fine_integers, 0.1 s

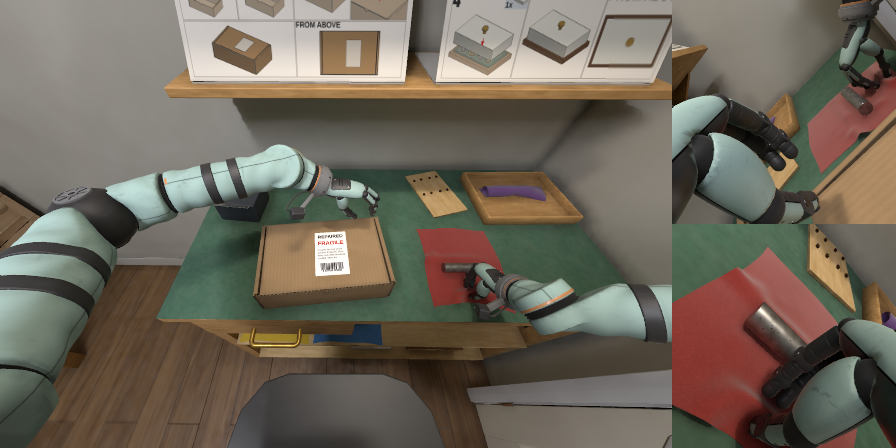R 370 -326 13, 3 0 -100, 100 -7 3, 14, tips 12 19 105, 18 45 105, 3 46 105. L 495 -62 144, 2 -39 -92, -3 92 -39, 29, tips 12 -19 104, 18 -60 105, 3 -60 105. Base. Head 0 43. Camera 153 -1 538, 62 0 -79, 0 -100 0
37012,-32603,1330,22826,21307,333,1401,1240,1918,10479,1769,4518,10537,337,4640,10534,49534,-6179,14415,-559,30691,-6246,2853,1245,-1893,10425,1780,-5996,10499,307,-6018,10490,0,0,0,9,7508

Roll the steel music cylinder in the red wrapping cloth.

37056,-32651,1175,22820,21276,371,1003,1316,1885,10496,1770,4032,10522,337,4147,10535,49538,-6211,14412,-556,30685,-6263,2879,1257,-1949,10428,1778,-5938,10496,309,-6023,10486,2,-10,2,-14,7497
